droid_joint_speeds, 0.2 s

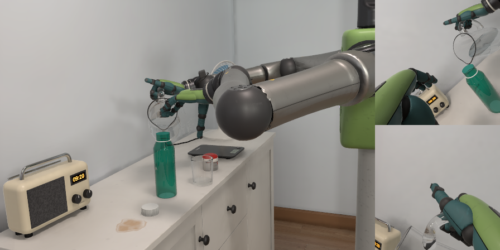R joints 82 36 -89 78 -1 -5 118, 748 -46 300, 39 71 -59, 79 8 61, 0, tips 65 96 79, 22 39 62, 5 43 55, -12 42 52, -29 45 60. L joints 75 61 -78 135 26 -64 71, 522 152 276, 44 -11 -89, -86 22 -46, 96, tips 15 12 123, 21 -106 124, 4 -106 125, -13 -107 122, -28 -104 102. Camera 18 1201 499, 42 -89 -19, -91 -42 -5

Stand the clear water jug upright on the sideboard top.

[0.18, -0.03, -0.20, 0.05, 0.02, -0.11, -0.07, 1.00, 0.000, 0.000, 0.000, 0.000, 0.000, 0.000, 0.000, 0.000, 0.000, 0.000, 0.000, 0.000, 0.000, 0.000, 0.000, 0.00, 0.00, 0.00, 0.00, 0.00, 0.00, 0.00, 0.00, 0.000, 0.000, 0.000, 0.000, 0.000, 0.000, 0.000, 0.000, 0.000, 0.000, 0.000, 0.000, 0.000, 0.000, 0.000]
